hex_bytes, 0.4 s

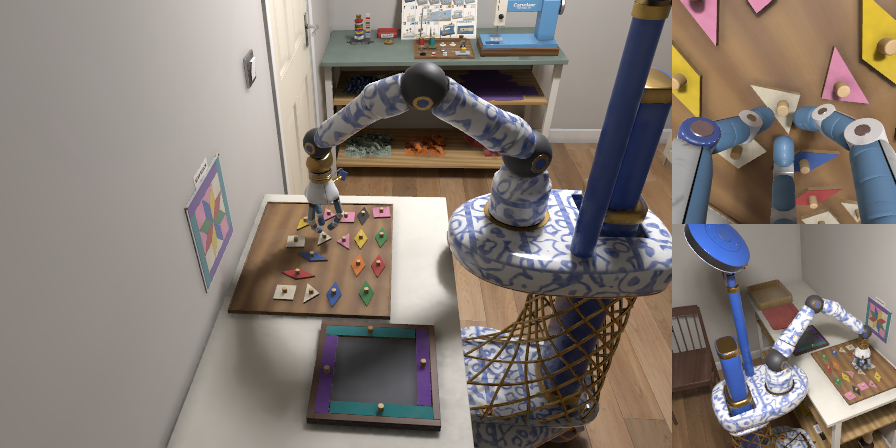R -73 858 1181, 0 100 0, 35 0 -94, 19, tips 0 -18 147, 15 9 147, -15 9 146. Base. Camera 1717, -3 59 81, 100 5 0

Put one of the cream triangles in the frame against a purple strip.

8087F2812800800800DE0800800800800800800800800800800800800
